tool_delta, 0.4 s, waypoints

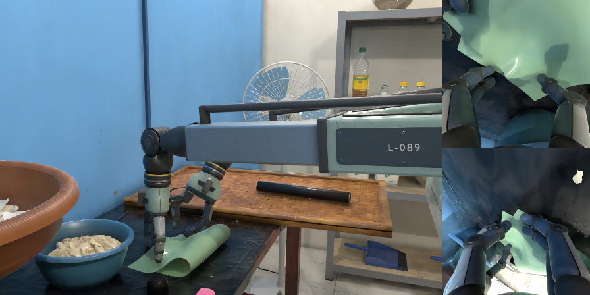R -95 390 998, -47 81 -34, 86 50 2, 15, tips 0 -17 145, 12 14 146, -12 16 147. L -149 398 898, -5 100 -1, 30 1 -95, 71, tips 0 44 146, 12 -44 146, -12 -44 147. Camera 415, 0 18 98, 100 0 0

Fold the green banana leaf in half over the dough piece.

R488523497500499500513t500500500i500524505m500500500 L508502505501500518502t500501500i500500500m500500500
